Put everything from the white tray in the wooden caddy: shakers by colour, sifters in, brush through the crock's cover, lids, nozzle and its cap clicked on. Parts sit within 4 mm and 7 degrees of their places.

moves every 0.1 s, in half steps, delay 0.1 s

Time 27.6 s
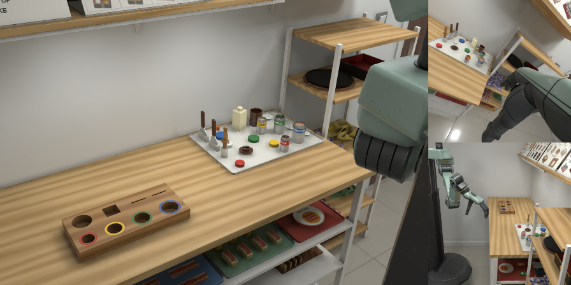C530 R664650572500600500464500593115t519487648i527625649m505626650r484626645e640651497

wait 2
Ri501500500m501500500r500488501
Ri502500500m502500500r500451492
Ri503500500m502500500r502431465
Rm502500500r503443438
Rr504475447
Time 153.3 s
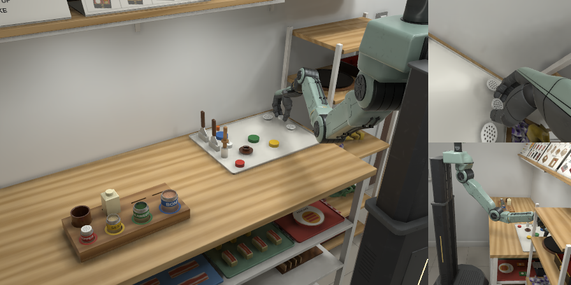C530 R575715682500600501457499590029t519530649i531577650m508579650r487549574e599673574

R466484411498488501500
R465488405497488499500
R463488403497486499500
R463488403497486499500
R462488401497488499500
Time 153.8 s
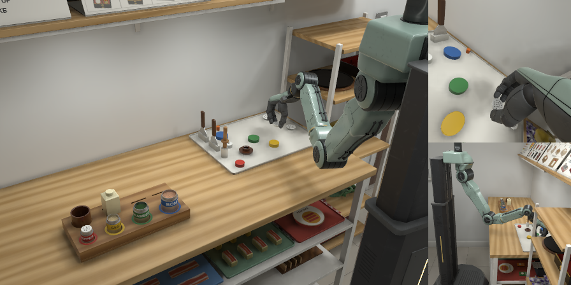C530 R566711657500600502446498584029t519530649i531577650m508579650r487550574e597687556

R461490402497488502500
R457490404497486502500
R454490406497486499500
R450490408497486499500
R447488411497486499500
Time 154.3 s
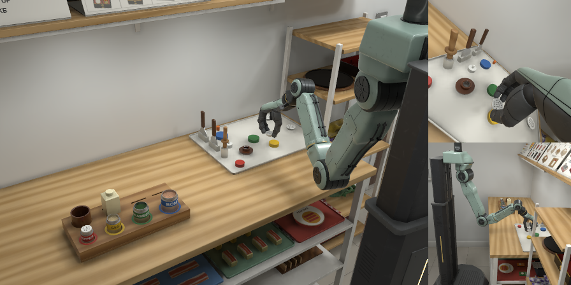C530 R554708630500600502437498577029t519530649i531577650m508579650r487550574e595696539

R444488413497486499500
R439488413496486500500t501506499i499497499
R438488416497486502500
R436488419498486501500
R433488421498488501500
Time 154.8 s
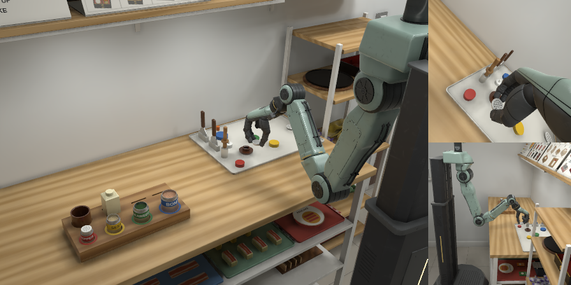C530 R538704606500600501427499568029t520530649i531577650m508579650r487550574e592700527

R427488424498488501500
R426490426497486499500
R425488428498486501500
R424488431498488501500
R423488429498488501500
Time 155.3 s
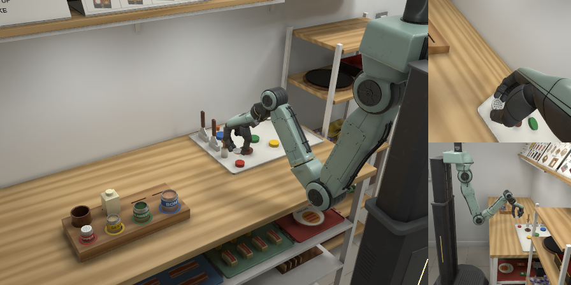C530 R518701585500600501419500559029t520530649i531577650m508579650r487550574e587701521

R423486429498486501500
R423486429498486501500
R424488431499488503500
R426488430499488503500
R425488428500486500500
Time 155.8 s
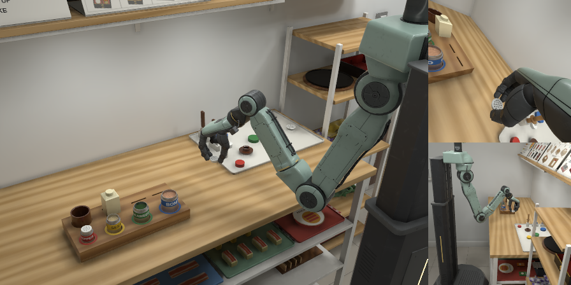C530 R497698565500600501413500549029t520530649i531577650m508579650r487550574e578699519

R423488429500486500500
R424488431498488501500
R426486430499488503500
R425488428499486503500
R426488430498486501500
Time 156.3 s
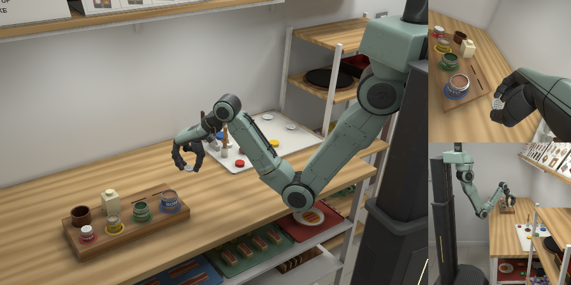C530 R476694545500600501407500538029t520530649i531577650m508579650r487550574e565696515

R424486431498488501500
R423488429499488503500
R426488430499486503500
R426486430499486503500
R426488430500488500500
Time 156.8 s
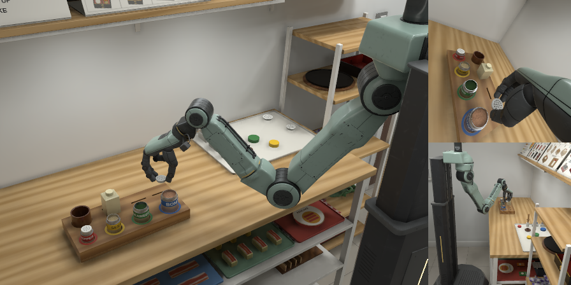C530 R455691525500600501403500526029t520530649i531577650m508579650r487550574e551689510

R424488431500488500500
R424488431499488503500
R424490431499486503500
R428492433499486503500
R434498439499488503500
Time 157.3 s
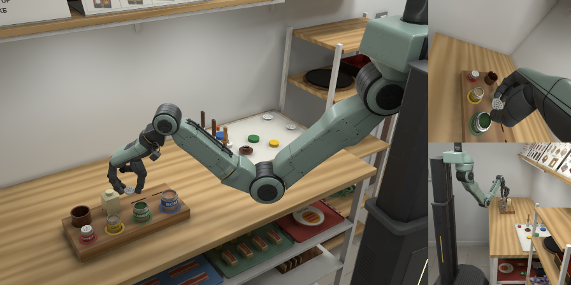C530 R433688505501600501401501513029t520530649i531577650m508579650r487550574e536679503

R444508449499490503500
R467524471499492503500
R487536489
R497536499
R501526502t499506499
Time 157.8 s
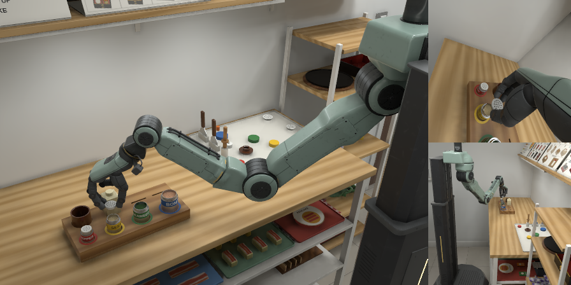C530 R423694495500600501400500506029t520530649i531577650m508579650r487550574e530674499

R501514502
R499508503
hold
hold
hold
